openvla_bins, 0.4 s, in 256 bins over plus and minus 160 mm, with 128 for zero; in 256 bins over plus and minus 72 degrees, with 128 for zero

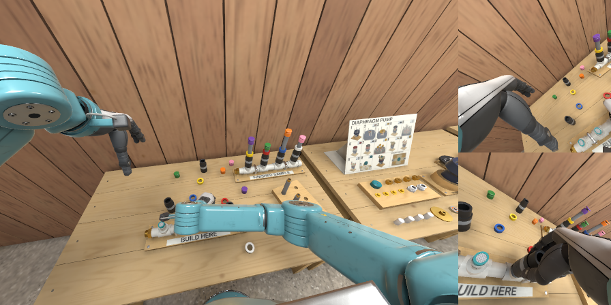R -88 233 591, -1 73 68, 28 -65 71, 31, tips 16 23 125, 22 70 126, 3 69 126. L -239 1 385, 0 73 68, 17 67 -72, 96, tips 15 12 123, 21 -106 124, 4 -106 125. Base. Camera 701, 0 -73 -68

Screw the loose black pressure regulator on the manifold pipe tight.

128 128 128 128 93 96 103 127 118 129 129 137 129 128 134 128 128 128 128 128 128 128 255 128 128 128 128 128 128 128 128 128 128 128 128
